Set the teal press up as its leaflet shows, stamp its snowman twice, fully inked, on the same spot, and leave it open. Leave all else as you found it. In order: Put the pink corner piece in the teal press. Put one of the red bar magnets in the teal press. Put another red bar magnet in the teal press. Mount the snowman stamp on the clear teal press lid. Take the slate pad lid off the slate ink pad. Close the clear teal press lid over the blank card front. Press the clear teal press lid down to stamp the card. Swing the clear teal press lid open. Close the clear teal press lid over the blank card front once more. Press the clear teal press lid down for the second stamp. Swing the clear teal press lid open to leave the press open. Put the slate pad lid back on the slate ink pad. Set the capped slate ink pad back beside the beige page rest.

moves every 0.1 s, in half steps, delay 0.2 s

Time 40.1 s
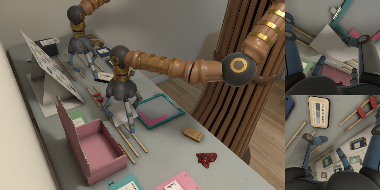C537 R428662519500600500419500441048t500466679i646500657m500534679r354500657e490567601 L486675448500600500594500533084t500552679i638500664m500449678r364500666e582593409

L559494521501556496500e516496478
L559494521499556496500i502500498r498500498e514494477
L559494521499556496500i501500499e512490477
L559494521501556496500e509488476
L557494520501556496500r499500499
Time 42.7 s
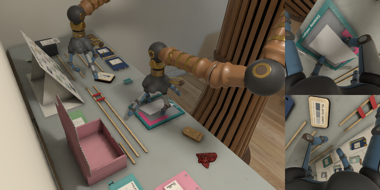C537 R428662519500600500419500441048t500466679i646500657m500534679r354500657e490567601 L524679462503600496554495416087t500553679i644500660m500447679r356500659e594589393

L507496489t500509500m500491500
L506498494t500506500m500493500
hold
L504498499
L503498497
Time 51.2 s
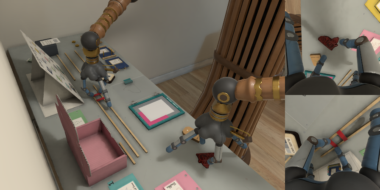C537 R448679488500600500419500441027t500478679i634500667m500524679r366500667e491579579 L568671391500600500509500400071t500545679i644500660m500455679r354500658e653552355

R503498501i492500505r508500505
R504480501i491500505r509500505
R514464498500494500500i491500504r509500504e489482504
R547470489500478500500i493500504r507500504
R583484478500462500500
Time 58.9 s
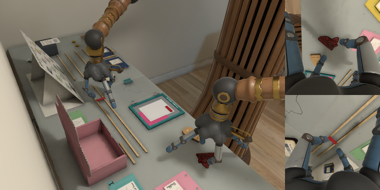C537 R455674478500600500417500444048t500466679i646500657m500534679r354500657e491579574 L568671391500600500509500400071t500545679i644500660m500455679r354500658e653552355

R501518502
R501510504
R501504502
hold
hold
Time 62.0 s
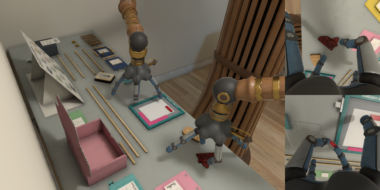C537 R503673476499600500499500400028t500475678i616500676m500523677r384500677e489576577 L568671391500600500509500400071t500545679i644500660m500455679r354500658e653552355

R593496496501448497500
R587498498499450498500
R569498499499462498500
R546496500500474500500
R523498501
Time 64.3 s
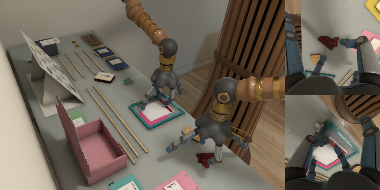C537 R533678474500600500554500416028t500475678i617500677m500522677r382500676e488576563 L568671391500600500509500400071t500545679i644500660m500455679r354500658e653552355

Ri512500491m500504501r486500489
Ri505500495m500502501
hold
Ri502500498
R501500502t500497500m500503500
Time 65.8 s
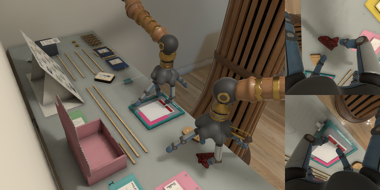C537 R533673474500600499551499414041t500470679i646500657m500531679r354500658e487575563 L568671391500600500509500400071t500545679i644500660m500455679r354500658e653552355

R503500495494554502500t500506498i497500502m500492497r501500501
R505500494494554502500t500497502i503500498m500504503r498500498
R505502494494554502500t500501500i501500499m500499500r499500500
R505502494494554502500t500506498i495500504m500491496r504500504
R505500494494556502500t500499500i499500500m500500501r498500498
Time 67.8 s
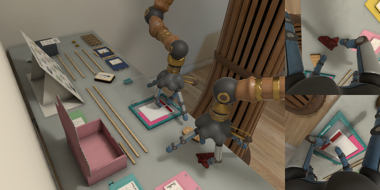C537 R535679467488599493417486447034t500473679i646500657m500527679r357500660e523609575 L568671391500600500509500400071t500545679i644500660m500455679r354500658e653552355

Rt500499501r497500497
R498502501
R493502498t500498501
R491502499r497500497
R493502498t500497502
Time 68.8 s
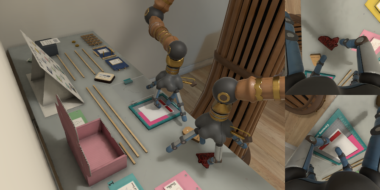C537 R534679466489599493417487447034t500473679i646500657m500527679r361500663e523609574 L568671391500600500509500400071t500545679i644500660m500455679r354500658e653552355

R501472502t500501499
R501468502
R501470504
R501482504
hold
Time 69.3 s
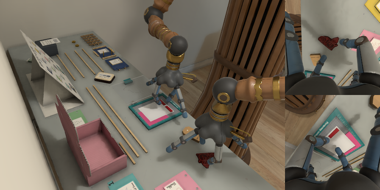C537 R534673466488599493417486447034t500473679i646500657m500527679r360500663e522609574 L568671391500600500509500400071t500545679i644500660m500455679r354500658e653552355

R501498502
hold
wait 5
R483496518500496500500t500494500m500506500 L504514501
R463492537499492498500t500489500m500511500 L506530498
R442488556501488497500t500485500m500516500e459462557 L506536498
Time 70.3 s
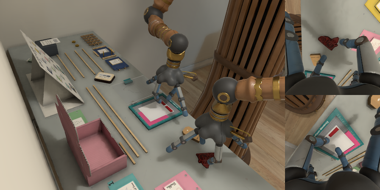C537 R534671466488599493417486447034t500473679i646500657m500527679r360500663e522609573 L568671391500600500509500400071t500545679i644500660m500455679r354500658e653552355

R428486571503486497500t500483500m500518500e452452568 L503534501
R418486578503484497500t500487500m500514500e455446577 L503526501
R416486581503482497500m500509500 L503516501
R416486581503482497500 L501508502
R415490581503482497500 L501504502t500498500i502500498m500502500
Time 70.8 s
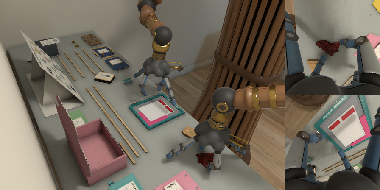C537 R517668481490599493423488437075t500452679i646500657m500547679r360500663e512598590 L569680390500600500509500400071t500545679i644500660m500455679r354500658e653557357

R415492581504482499500 Lt500492500m500508500
R415494581504484499500e480438563 L501500502t500488500m500511500
R415494581503484497500e483438558 Lt500488500i503500497m500512500
R415494583503484497500e486440555 Lt500495500m500505500
R416494581504482499500 Lt500495498i502500498m500509497r502500502
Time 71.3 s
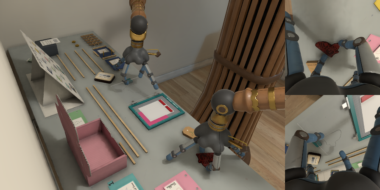C537 R494666503493600494435491424082t500450679i646500657m500551679r360500663e505582611 L569682390500600500509500400058t500538679i642500661m500461679r354500658e652558357

R414494580502482499500 Lt500492497i499500501m500513495r508500506
R414494580501484497500 Li496500503m500514495
R415494581503484497500 Lt500491496i495500504m500515494r508500506
R416494581504482499500e488452523 Lt500490496i494500505m500516494r508500506
R416494581504482499500e490456520 Lt500489495i492500506m500517493r508500505
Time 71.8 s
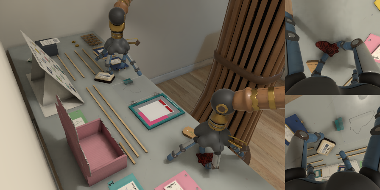C537 R470665526497600496449494414082t500450679i646500657m500551679r360500663e503566625 L569681390500600500509500400049t500534679i640500663m500465679r361500663e652558357

R416494581504484499500e490462514 Li494500504r508500505
R418494578502484499500e490468509 Li496500503r508500505
R422494573502484499500e489472504 Lr508500504
R431494566504486499500 Li501500499r508500504
R447494550503490501500 Lr507500504
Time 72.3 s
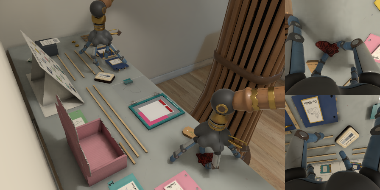C537 R446664548499600498464498407082t500450679i646500657m500551679r360500663e501555630 L569681390500600500509500400049t500534679i628500672m500465679r372500670e653558357

R467496534503494501500
R485496517503496501500 Lr505500503
hold
hold
hold
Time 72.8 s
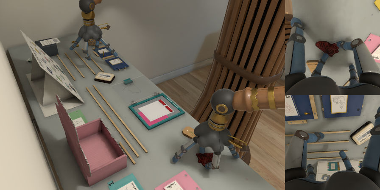C537 R433663560501600500473500404082t500450679i646500657m500551679r360500663e499552630 L569681390500600500509500400049t500534679i625500674m500465679r381500675e653558357

hold
hold
R504498499
hold
hold
hold
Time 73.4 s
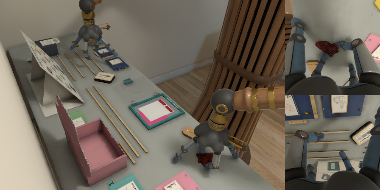C537 R433663560500600500473500404082t500450679i646500657m500551679r360500663e499552630 L569681390500600500509500400049t500534679i624500674m500465679r384500677e653558357

L501482502
L499464509500502500500
R502498499 L482460529500508500500
L464464553500516500500
L450464574500522500500
L443462585500524500500
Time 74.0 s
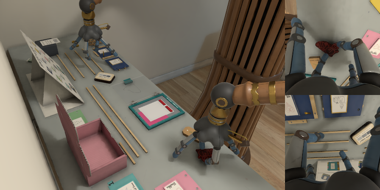C537 R433663560500600500473500404082t500450679i646500657m500551679r360500663e499552630 L567675393500600500506500400049t500534679i624500674m500465679r384500677e651555356

L440464590500526500500
L438470591500526500500
L439478593500526500500
L439484593500526500500
L437490593501526502500
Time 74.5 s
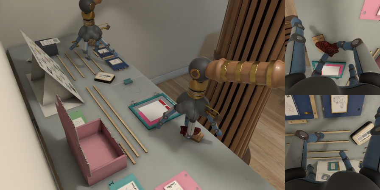C537 R433663560500600500473500404082t500450679i646500657m500551679r360500663e499552630 L551666415500600500483500401049t500534679i624500674m500465679r384500677e628556357

L439496593503526501500e392512544
L439498593503526501500
L437500593501526502500
L437500593501524502500
L437498593501524502500
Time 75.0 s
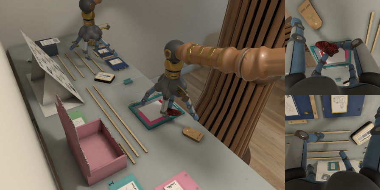C537 R433663560500600500473500404082t500450679i646500657m500551679r360500663e499552630 L533664441500600500459500409049t500534679i624500674m500465679r384500677e599559368

L439498593501526502500
L439500593501526502500e411500578
L439504593501526502500e415498583
L439506593501526502500e423502587
L438512591501526502500e431506593
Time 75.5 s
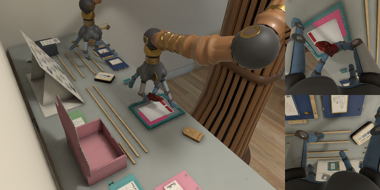C537 R433663560500600500473500404082t500450679i646500657m500551679r360500663e499551630 L516664465501600500440500420049t500534679i624500674m500465679r384500677e573561387

L438514591501524502500e438506597
L445514584501522504500e447504592
L450512574501520504500
L461508554501516504500
L475506535501510504500
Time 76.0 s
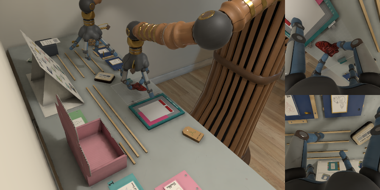C537 R433663560500600500473500404082t500450679i646500657m500551679r360500663e499551630 L499667491501600499423501437049t500534679i624500674m500465679r384500677e554562413

L490502516501506504500
L499498503
hold
hold
hold
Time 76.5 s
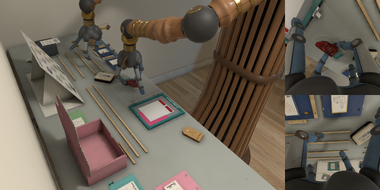C537 R433663560500600500473500404082t500450679i646500657m500551679r360500663e499551630 L491670502500600500416500446049t500534679i624500674m500465679r384500677e549563423

hold
hold
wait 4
L503498497
hold
hold
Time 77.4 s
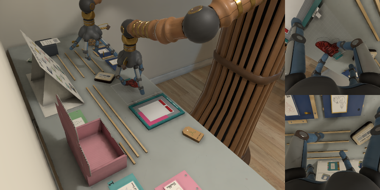C537 R433663560500600500473500404082t500450679i646500657m500551679r360500663e499551630 L491670502499600500416499446049t500534679i624500674m500465679r384500677e550563423

L504498499
hold
L504500499499500498500
L504514499
L502526499500502500500
L504528499
L504522499
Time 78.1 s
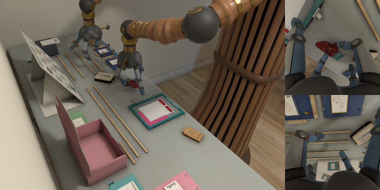C537 R433663560500600500473500404082t500450679i646500657m500551679r360500663e499551630 L491671501500600500416500446049t500534679i624500674m500465679r384500677e550563423

L504514499
L502506499
L502504499
hold
Lt500494497i510500494m500512495r493500496
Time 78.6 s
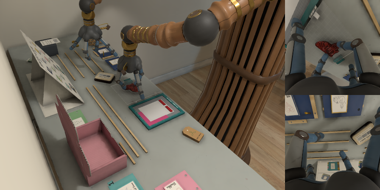C537 R433663560500600500473500404082t500450679i646500657m500551679r360500663e499551630 L491677501500600500416500447049t500534679i624500674m500465679r384500677e551566425

Lt500502499i517500488m500501498r481500489
Lt500507500i515500489m500494500r479500488
Lt500508500i515500488m500492500r483500489
Li509500492r486500489
Lt500502500m500497500
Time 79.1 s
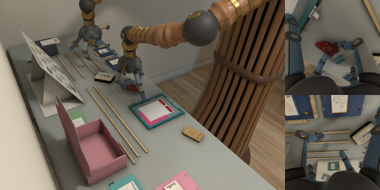C537 R433663560500600500473500404082t500450679i646500657m500551679r360500663e499551630 L491677501500600500416500447052t500536678i637500665m500465678r368500668e551567425

hold
Li504500497
hold
Li503500497
Li501500499
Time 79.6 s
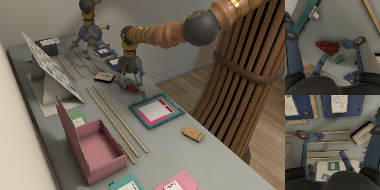C537 R433663560500600500473500404082t500450679i646500657m500551679r360500663e499551630 L491677501500600500416500447064t500542679i643500660m500458679r354500658e551567425

hold
L504496499
L503478497e494486495
R505498496 L504456492504494499500t500503500m500497500e496478480
R514502483 L510446472510476497500t500509500m500491500e517486447
R525506467 L520450450518460497500t500514500m500486500e538502421
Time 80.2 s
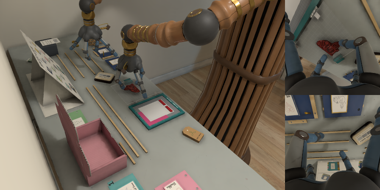C537 R433663560500600500473500404082t500450679i646500657m500551679r360500663e499551630 L491674501500600500416500446065t500542679i646500657m500458679r354500657e550565424

R538508446 L523454438522452495500t500516500m500483500e555510407
R545512429e487518471 L523454434523448493500t500517500m500482500
R553516421e484522463 L526454435525448492500t500517500m500482500
R554516420e484522461 L524454436525448492500
R552516425 L524456436523448493500
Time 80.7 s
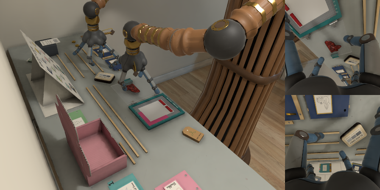C537 R442666546500600500473500404082t500450679i646500657m500551679r360500663e498554626 L496660487500598518445515418108t500564679i646500657m500437679r354500657e562565402

R545514436 L526456435523448493500
R533510452 L526456435525448494500
R523504467 L526456437525448494500
R514500483 L526456437523448493500e598524459
L524456438523448493500e596522466
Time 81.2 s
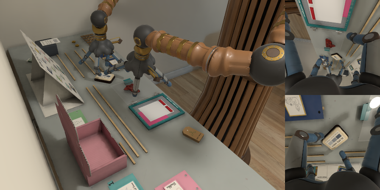C537 R453670529500600500473500404082t500450679i646500657m500551679r360500663e495560618 L502648470491592538491537407126t500573679i646500657m500427679r354500657e588572382

L524456438523448493500e598524473
L525460440523450493500e595526483
L520466450520460496500
L514476466514474498500
L509488482506486498500
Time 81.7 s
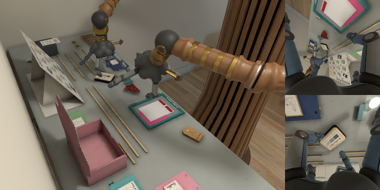C537 R454670528500600500473500404082t500450679i646500657m500551679r360500663e494561616 L507636454474584548537555425126t500573679i646500657m500427679r354500657e616579373

hold
hold
hold
hold
R502514499
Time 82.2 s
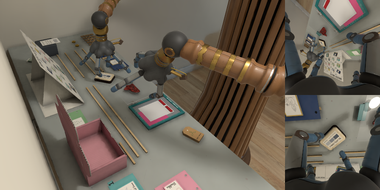C537 R454670528500600500473500404082t500450679i646500657m500551679r360500663e494561616 L508634451470582549544557431126t500573679i646500657m500427679r354500657e624581372

R501530502
R502536499
R502532499e500514485
R503524501
R503516501
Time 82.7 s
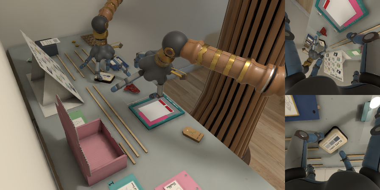C537 R454677528500600500473500404082t500450679i646500657m500551679r360500663e495564615 L508634451470582549544557431126t500573679i646500657m500427679r354500657e624581372

R504510499
R502504499
hold
hold
Rt500503500m500497500
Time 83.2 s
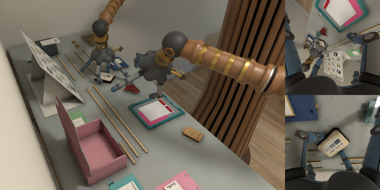C537 R453681528500600500473500404082t500450679i646500657m500551679r360500663e495566613 L508634451470582549544557431126t500573679i646500657m500427679r354500657e624581372

Rt500509500m500492500
Rt500502500m500498500
Rt500505498i497500503m500493498r496500496
Rt500504500i499500500m500496500r494500495
hold
Rt500499500i501500499m500500501
Rt500501498i502500498m500495498r499500499
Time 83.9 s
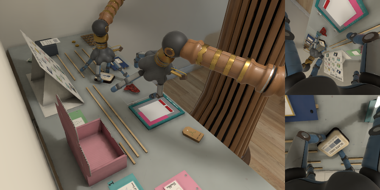C537 R453681528500600500473500404068t500457678i645500658m500544678r360500663e495566613 L508634451470582549544557431126t500573679i646500657m500427679r354500657e624581372

Rt500505497i499500501m500490496r504500504
Rt500507498i494500505m500489496r509500507 L502498499
Rt500508498i492500506r509500507
Ri492500506r509500507
Ri494500504r504500503
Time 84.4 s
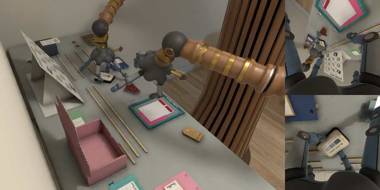C537 R453681528500600500473500404066t500457678i640500663m500542678r360500663e495566613 L508634451470582549544557431126t500573679i646500657m500427679r354500657e624581372

Ri494500504m500490497
Ri494500504r501500500
R502494499i494500504 L504498499503500501500t500498500m500502500
R502476499 L507498496511500507500t500496500i498500502m500505500r501500501
R504452499497502499500r505500503 L511496494521500514500t500498500i499500500m500502500r499500500
R515428487493504492500r507500504 L514492491533502519500
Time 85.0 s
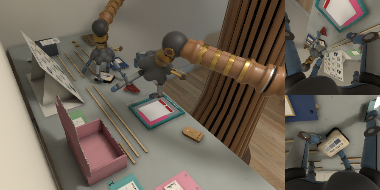C537 R453680528500600500473500404065t500458678i630500670m500543678r371500671e495566613 L508634451470582550544558431126t500573679i646500657m500427679r354500657e624581372

R523416474486508481500e496476514 L515490489541502525500i501500499
R532416456476514470500e501492510 L515490487544500526500r501500501
R543422443470518459500r504500502e510514505 L513492488544500526500
R549430436467520456500e516532497 L512492490542500527500
R550438434465520456500e523542493 L512492492542500527500
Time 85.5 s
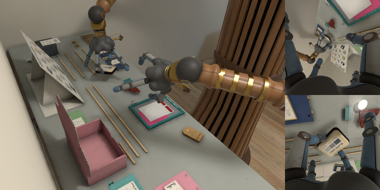C537 R458662522513599489466494406065t500458678i626500673m500543678r378500674e496561619 L511631449458556571530583453121t500570679i646500657m500430679r354500658e644595382

R556446430465520456500e527554487 L512492492544500526500
R560454424465520454500r502500501e532564482 L512492492541502525500
R563460421465520454500e536572476 L511494494531502519500
R563464419465520456500e543576472 L508496498521500514500
R565468419465520456500e553580469 L506498498513500507500
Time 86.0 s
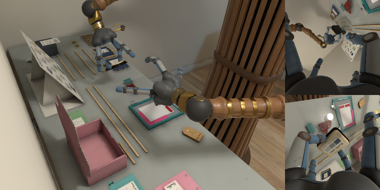C537 R473645503544578455444485418065t500458678i626500673m500543678r381500676e503573618 L513627447449512585506599490121t500570679i646500657m500430679r354500658e652611404

R568468418463520457500e560584464
R568466418463520457500e570586461
R567468420465520456500e576586455
R564470423468520458500e579580452
R557474429470518463500e579572452
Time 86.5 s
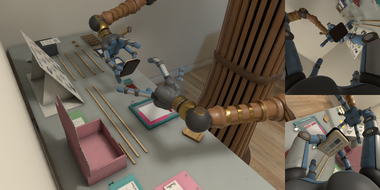C537 R491635480557537427425488435065t500458678i626500673m500543678r382500677e518594610 L514627446449500586500600500121t500570679i646500657m500430679r354500658e651614410

R546478446476514472500
R533484464485508480500
R515492483493504490500
hold
R503498501498500501500
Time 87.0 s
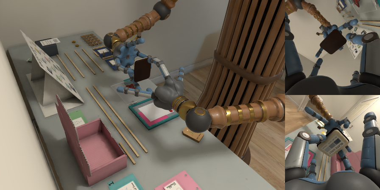C537 R504627463552502414414500448065t500458678i626500673m500543678r382500677e537610600 L514626446449500586500600500121t500570679i646500657m500430679r354500658e651614410

hold
R503498501
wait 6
R503500503 L503500503
hold
L501498502
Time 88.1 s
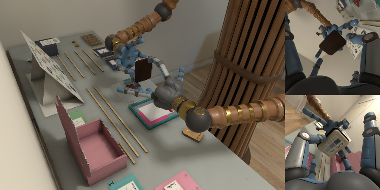C537 R505627462551500414414500449065t500458678i626500673m500543678r382500677e538611599 L514627446449500586500600500121t500570679i646500657m500430679r354500658e651614410

hold
hold
L495500516m500501500
L487500533503500501500t500496500i498500502m500506500r501500501
L484500541t500498500i500500501m500501500r500500499
